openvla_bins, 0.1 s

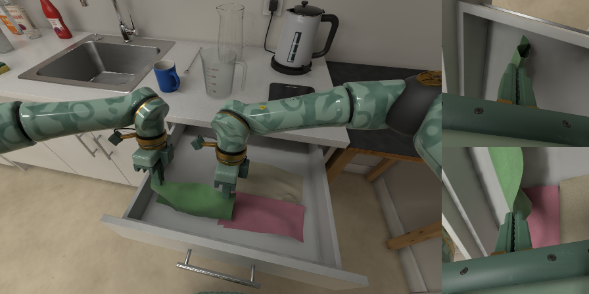R 15 122 495, -5 82 58, 20 -56 81, 2. L -171 91 518, -6 83 56, 20 -54 82, 2. Base. Head 0 50. Camera 1334, 0 -64 -77

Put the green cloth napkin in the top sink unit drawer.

129 127 134 127 128 128 0 129 127 134 127 128 128 3 128 128 128 128 128
